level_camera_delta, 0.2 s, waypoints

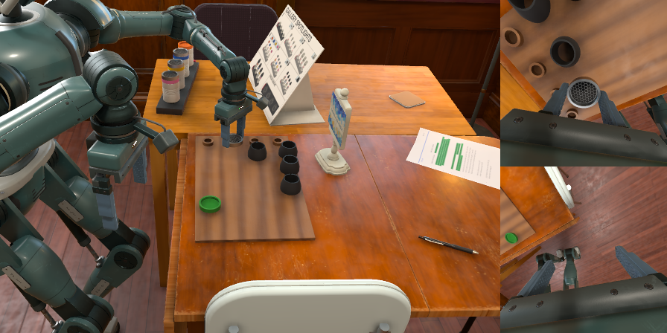R -172 518 627, 1 100 0, -20 0 -98, 110. L -9 762 1205, 1 100 -1, -60 0 -80, 54. Base. Camera 838, 3 58 81, 100 -5 0

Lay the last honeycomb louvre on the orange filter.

R500500500 L488477540500502501494 B500500500
